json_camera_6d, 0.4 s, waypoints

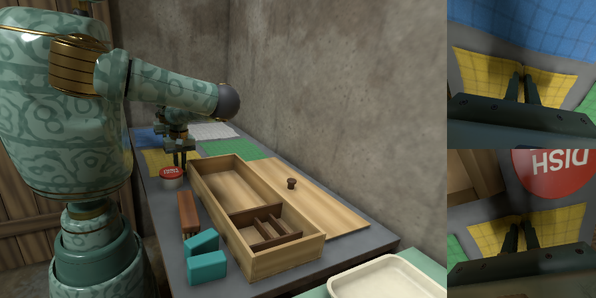R -165 71 971, -4 92 39, -92 12 -38, 15. L -246 -6 1145, -2 92 38, 92 -13 37, 12. Base. Camera 1263, 3 -92 -39
{"right": {"position": [-0.165, 0.071, 0.971], "rotation": [0.393, 0.372, -0.841, -0.919, 0.123, -0.375], "gripper": 0.015}, "left": {"position": [-0.246, -0.006, 1.145], "rotation": [-0.396, -0.361, 0.844, 0.918, -0.133, 0.374], "gripper": 0.012}, "base": [0.000, 0.000, 0.000]}

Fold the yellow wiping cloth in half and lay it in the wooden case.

{"right": {"position": [-0.165, 0.073, 0.971], "rotation": [0.394, 0.371, -0.841, -0.919, 0.123, -0.376], "gripper": 0.011}, "left": {"position": [-0.246, -0.005, 1.146], "rotation": [-0.397, -0.361, 0.844, 0.917, -0.132, 0.376], "gripper": 0.007}, "base": [0.000, 0.000, 0.000]}
